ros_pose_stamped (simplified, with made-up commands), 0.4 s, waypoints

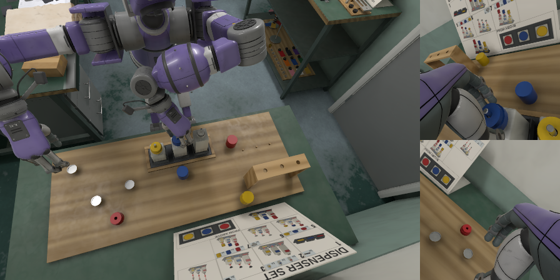R 487 -317 239, 0 0 -100, 99 17 0, 51, tips 14 14 124, 24 79 125, 7 80 125, -10 40 66. L 465 -2 139, 0 0 -100, -77 -63 0, 39, tips 15 -20 124, 24 -73 126, 6 -73 126, -10 -40 66. Base. Camera 767 -14 766, -39 17 -90, 26 96 7
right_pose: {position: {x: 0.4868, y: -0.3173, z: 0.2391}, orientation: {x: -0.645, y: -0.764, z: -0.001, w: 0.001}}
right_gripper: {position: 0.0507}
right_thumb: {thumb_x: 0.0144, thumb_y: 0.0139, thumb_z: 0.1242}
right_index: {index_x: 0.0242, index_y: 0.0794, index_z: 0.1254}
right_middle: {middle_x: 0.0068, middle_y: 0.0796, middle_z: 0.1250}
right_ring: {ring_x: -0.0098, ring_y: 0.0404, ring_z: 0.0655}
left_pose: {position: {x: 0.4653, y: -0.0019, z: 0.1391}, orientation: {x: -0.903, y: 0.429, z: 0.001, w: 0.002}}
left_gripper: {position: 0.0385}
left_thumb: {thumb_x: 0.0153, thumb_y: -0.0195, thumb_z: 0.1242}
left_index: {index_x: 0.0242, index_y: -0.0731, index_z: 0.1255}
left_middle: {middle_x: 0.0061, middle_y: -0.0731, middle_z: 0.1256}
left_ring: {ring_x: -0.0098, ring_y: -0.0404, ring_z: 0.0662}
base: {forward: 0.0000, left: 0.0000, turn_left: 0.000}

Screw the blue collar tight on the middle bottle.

right_pose: {position: {x: 0.4865, y: -0.3171, z: 0.2393}, orientation: {x: -0.645, y: -0.765, z: -0.001, w: 0.001}}
right_gripper: {position: 0.0516}
right_thumb: {thumb_x: 0.0140, thumb_y: 0.0131, thumb_z: 0.1242}
right_index: {index_x: 0.0242, index_y: 0.0795, index_z: 0.1254}
right_ring: {ring_x: -0.0098, ring_y: 0.0403, ring_z: 0.0652}
left_pose: {position: {x: 0.4646, y: -0.0010, z: 0.1389}, orientation: {x: -0.782, y: 0.624, z: 0.003, w: 0.001}}
left_gripper: {position: 0.0199}
left_thumb: {thumb_x: 0.0165, thumb_y: -0.0384, thumb_z: 0.1200}
left_index: {index_x: 0.0226, index_y: -0.0642, index_z: 0.1235}
left_middle: {middle_x: 0.0061, middle_y: -0.0644, middle_z: 0.1229}
left_ring: {ring_x: -0.0098, ring_y: -0.0404, ring_z: 0.0632}
base: {forward: 0.0000, left: 0.0005, turn_left: 0.000}
